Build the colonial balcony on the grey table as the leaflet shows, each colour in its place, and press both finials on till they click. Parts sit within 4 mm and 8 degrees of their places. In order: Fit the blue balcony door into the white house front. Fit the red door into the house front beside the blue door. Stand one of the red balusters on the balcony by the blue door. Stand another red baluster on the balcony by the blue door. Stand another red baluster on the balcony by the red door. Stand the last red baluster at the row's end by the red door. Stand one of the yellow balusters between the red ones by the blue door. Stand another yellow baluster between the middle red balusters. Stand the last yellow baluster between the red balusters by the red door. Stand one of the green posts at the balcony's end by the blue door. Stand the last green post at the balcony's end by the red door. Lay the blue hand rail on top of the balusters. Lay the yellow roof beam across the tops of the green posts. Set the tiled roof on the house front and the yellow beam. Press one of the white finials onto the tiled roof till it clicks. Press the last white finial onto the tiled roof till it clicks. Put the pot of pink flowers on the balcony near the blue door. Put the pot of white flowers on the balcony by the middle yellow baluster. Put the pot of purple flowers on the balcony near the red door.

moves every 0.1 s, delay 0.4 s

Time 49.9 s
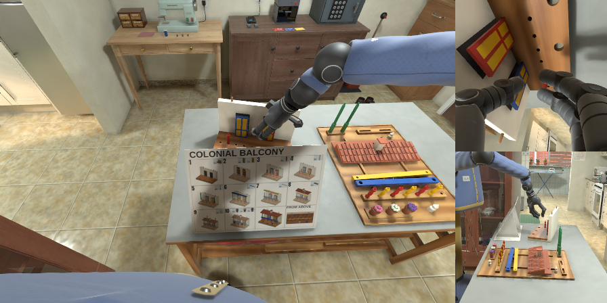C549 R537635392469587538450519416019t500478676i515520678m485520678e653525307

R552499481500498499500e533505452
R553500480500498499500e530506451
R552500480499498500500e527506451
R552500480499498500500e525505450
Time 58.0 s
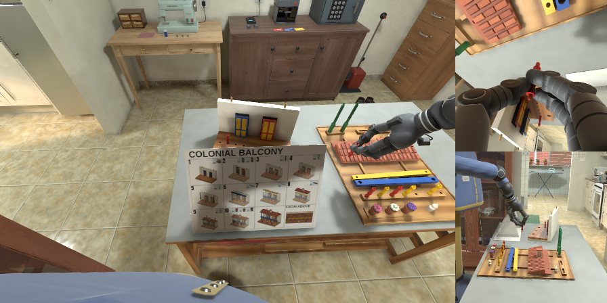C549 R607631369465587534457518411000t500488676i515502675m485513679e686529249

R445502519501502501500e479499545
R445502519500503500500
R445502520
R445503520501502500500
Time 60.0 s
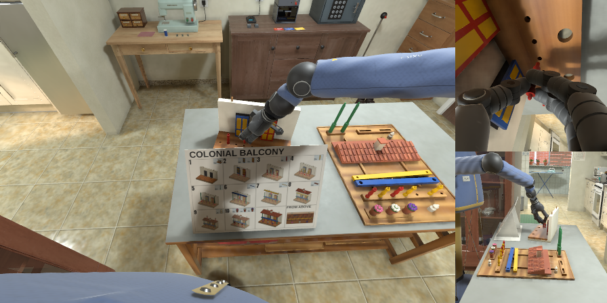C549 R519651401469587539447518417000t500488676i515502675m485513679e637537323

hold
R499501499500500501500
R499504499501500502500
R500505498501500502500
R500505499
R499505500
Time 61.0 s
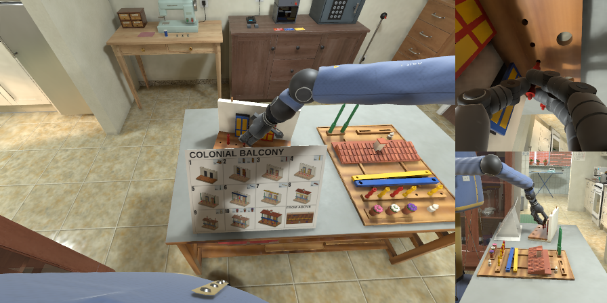C549 R519653401467586539447517417000t500488676i515502675m485513679e639540322

R499505499
R499504499
hold
hold
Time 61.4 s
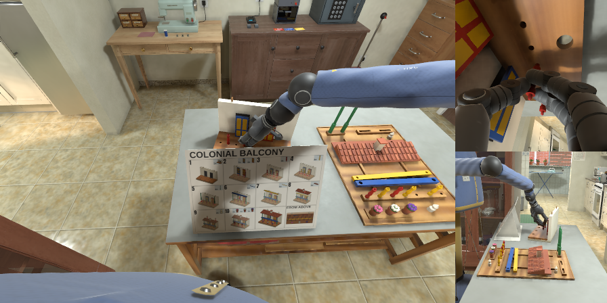C549 R519656401467586539447518417000t500488676i515502675m485513679e639542322

Rt500508497m500486494
R499499500t500503499i500499500m500494498
Rt500499500i500501500m500501500
Rt500498500i500502500m500502500
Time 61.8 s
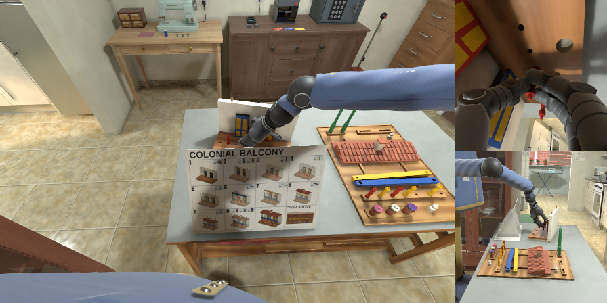C549 R519657401467586539447518417000t500488676i515502675m485513679e639543322

Rt500497500i500504500m500503500
Rt500497499i500505500m500504499
Rt500493500i500512502m500506500
Rt500495501i500513503m500504500
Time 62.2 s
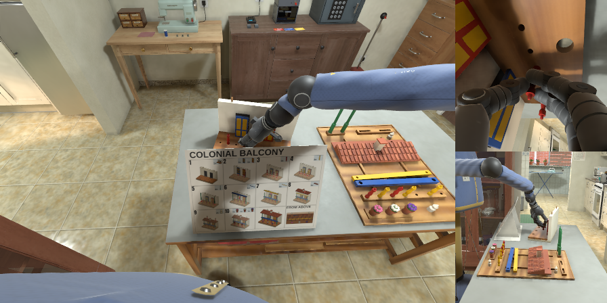C549 R519657401467586539447518417001t500485676i515502675m485515679e639543322

Rt500497501m500502500
Ri500506502
R499498499
R499490499
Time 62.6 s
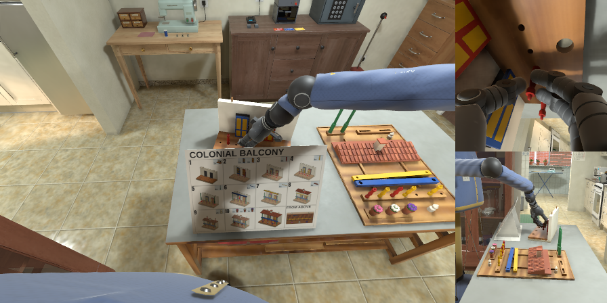C549 R519657401467586539447518417015t500479676i515513676m485520679e639543322

R499479499i500501500
R503471497i500501500e506480493
R510468495e510479489
R524471492e522482479
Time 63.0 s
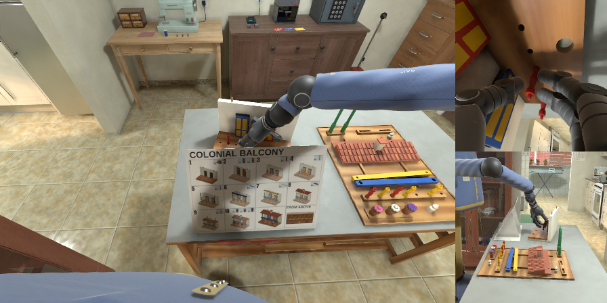C549 R519656400467586539447518417018t500479677i515519678m485520678e639543322

R538477488500499500500e533488469
R546481485e537490463
R549481485500498500500e538490459
R547484483e535492459
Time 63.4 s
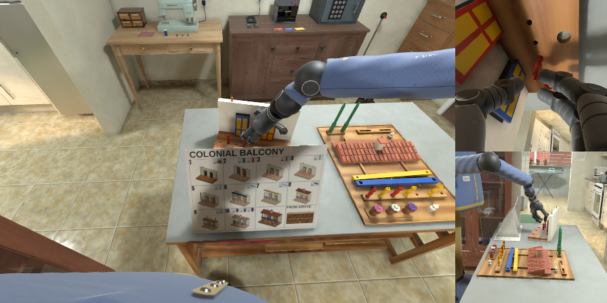C549 R525644399467586540447518417019t500479677i515520678m485520678e644533317

R548487480499498499500e535494456
R548491477499497499500e533498455
R548494475499497499500e533499452
R547497473499497500500e531502451
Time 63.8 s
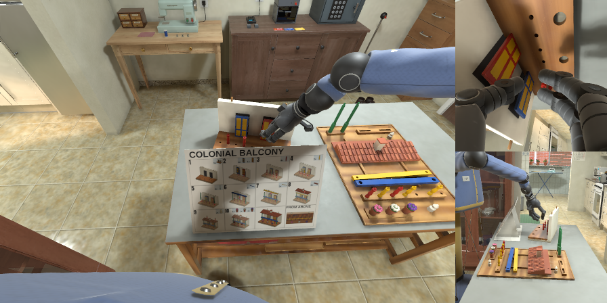C549 R545637392466585540448518416019t500479677i515520678m485520678e660529300

R546499473499497499500e529503451
R546501471500497499500e527505449
R545503470500497499500
R544504470499497499500
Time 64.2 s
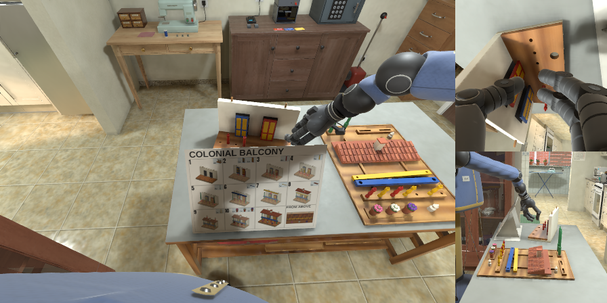C549 R566634382465586538452518414019t500479677i515520678m485520678e673527281

R544504470499497499500e519508450
R544505469499497499500e517507449
R544505469499497499500e515508449
R544506469500496499500e512509450
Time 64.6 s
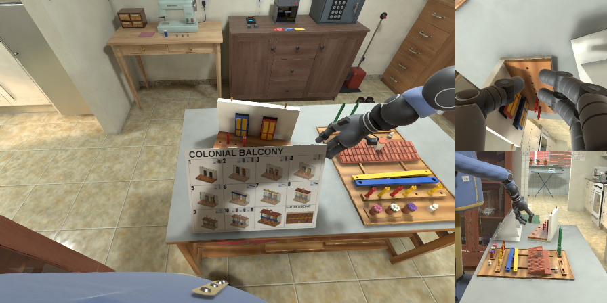C549 R585635370464586536456518412019t500479677i515520678m485520678e684530259

R544506469500496499500e510510450
R543507469499497499500e509510451
R542507470499497499500e506510455
R537508474e504510462
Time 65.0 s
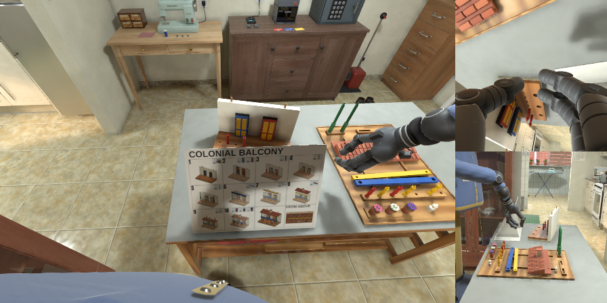C549 R604638357463586534460519410019t500479677i515520678m485520678e690533237

R530509478499498499500e502509471
R522512484e501508481
R515517489e501509488
R509519493500499500500e500509495
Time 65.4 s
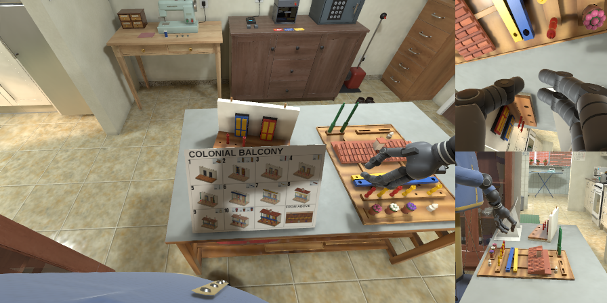C549 R622642345462587532464519409019t500479677i515520678m485520678e692537219

R502515497e500506500
R499508499
hold
hold
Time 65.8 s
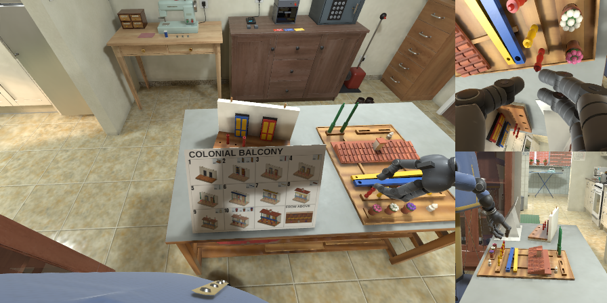C549 R630649340462587531466518408019t500479677i515520678m485520678e693541213

R499498500
hold
hold
R498508500
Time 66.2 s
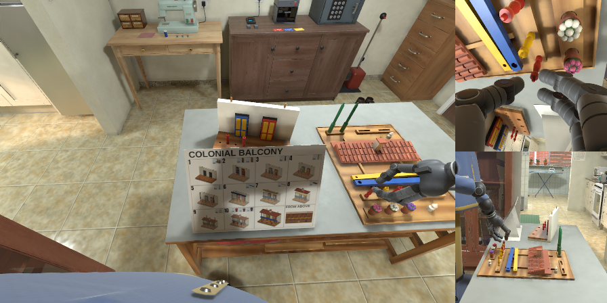C549 R630651340462587531466518408019t500479677i515520678m485520678e693541213

R498517500499501499500
R499518500
R499514500
R499508499
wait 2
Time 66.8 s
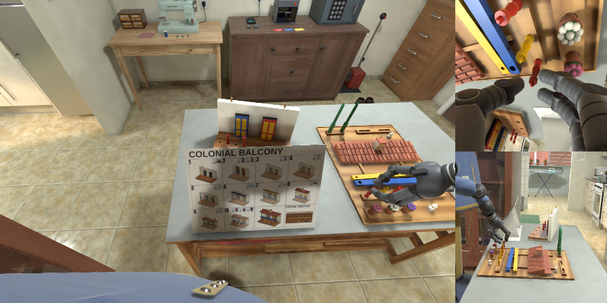C549 R630656340462587531466518408019t500479677i515520678m485520678e693543216

hold
Rt500504500i500496500m500495500
Rt500505500i500495500m500494500
Rt500505500i500495500m500494500
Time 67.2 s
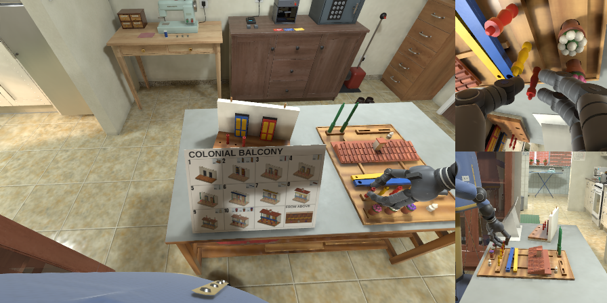C549 R630659340463587531465518408019t500479677i515520678m485520678e693544216

Rt500505500i500495500m500494500
Rt500505500i500495500m500494500
Rt500500499i500495500m500499500
Rt500499500i500494500
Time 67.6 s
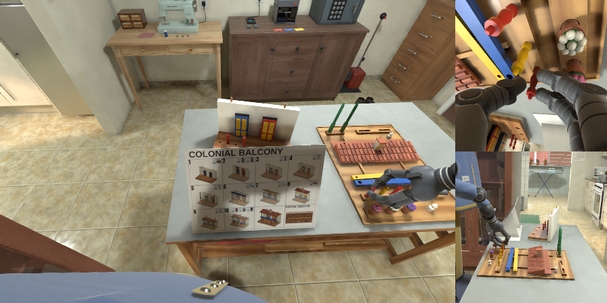C549 R630659340463587531465518408009t500483677i515515678m485515678e693544216

Rt500504499i500498499m500495498
Rt500510497i500496498m500491497
Rt500515494i500493496m500487495
Rt500514494m500486495
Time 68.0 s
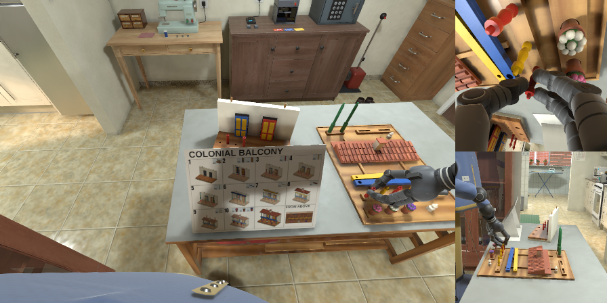C549 R630659340463587531465518408005t500484677i515510678m485514679e693544216

R499497500i500495498m500485494
R499495500
R499487499t500511495
R497477500
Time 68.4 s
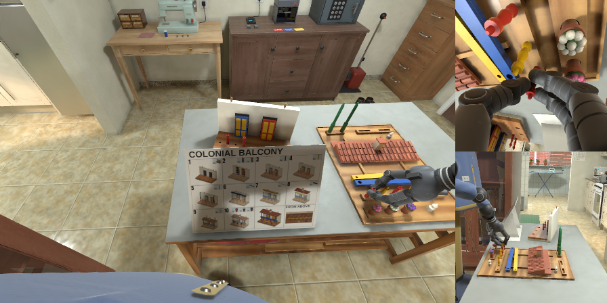C549 R630659340463587531465518408000t500488676i515503675m485514679e693544216

R491468504e499491500
R482463510500501500500e499486507
R471464516e498484519
R463465521500501500500e498484526
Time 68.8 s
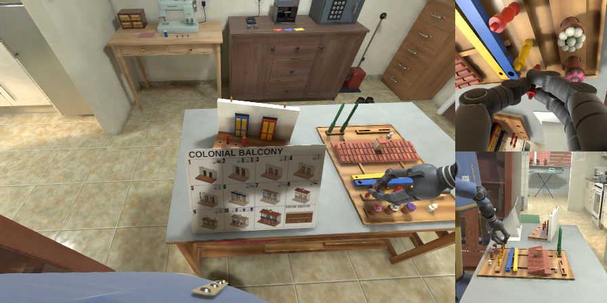C549 R630655340463587531465518408000t500489676i515502675m485514679e693543214

R459466523e496484532
R459466523500501500500e494482534
R459466523e493483535
R458466524500501501500e491483537
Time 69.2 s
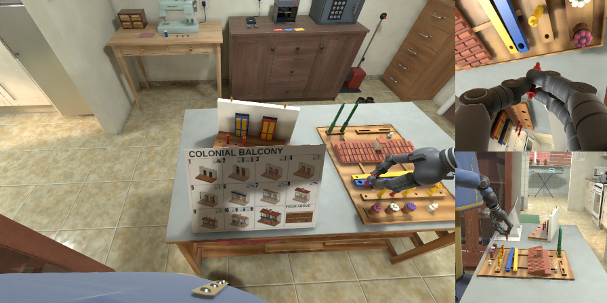C549 R619640346463587532464518409000t500489676i515502675m485514679e692536222

R457469524500502501500e490482537
R456471525e487482540
R455475526501503500500m500484493e485482541
R454480528501504500500e483485544
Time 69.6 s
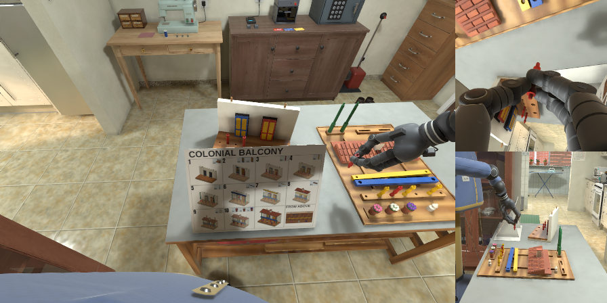C549 R603626356464587532462518409000t500489676i515502675m485514679e689528237

R453486528500505500500e481488547
R452493529500505501500e478492549
R452503529501505500500e477498550
R453512529501505500500e475504551
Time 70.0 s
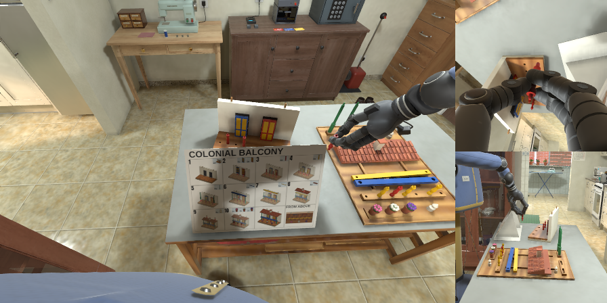C549 R584616368465587534458518411000t500488676i515502675m485514679e682519256

R456520527501505500500e475510549
R458528525501504501500e475515546
R462533523
R465537520501502500500
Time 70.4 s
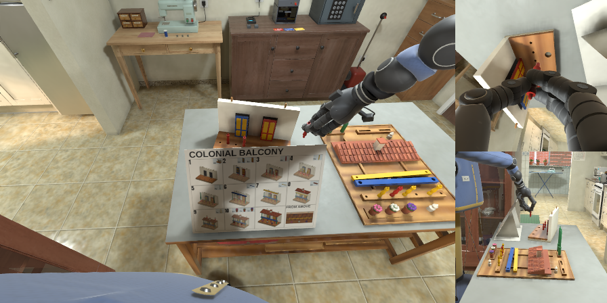C549 R565617380468587536452518414000t500488676i515502675m485514679e671516279

R467539519
R469539518501502500500
R475535515e480524527
R481530511
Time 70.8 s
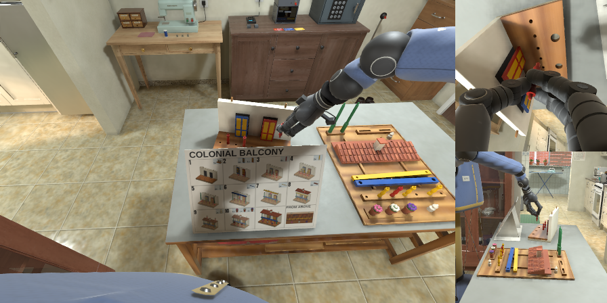C549 R549631390469587537448518416000t500488676i515502675m485514679e660523298

R489523505
R496516501
R500507499
R499502499
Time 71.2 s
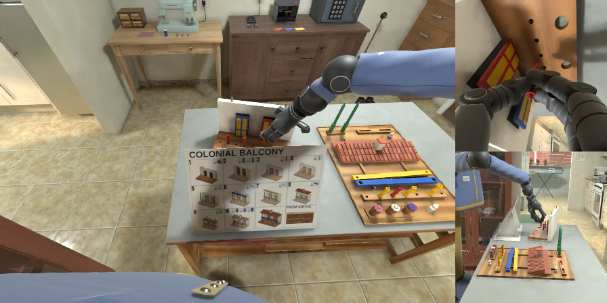C549 R538645397469587538447518417000t500488676i515502675m485514679e651532310

hold
hold
hold
R500501499t500510496m500483493
